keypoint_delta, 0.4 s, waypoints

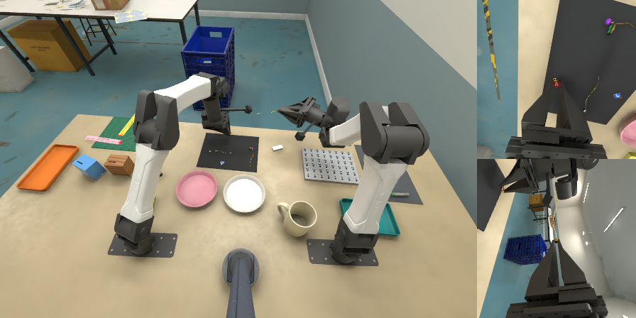R 156 468 581, -82 -4 58, -2 -100 -9, 6. L -41 597 597, 8 99 8, -9 8 -99, 14. Camera 638, 0 80 61, 100 0 0

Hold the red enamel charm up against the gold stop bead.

R498508502500484499501493498 L491465470567478575573457558
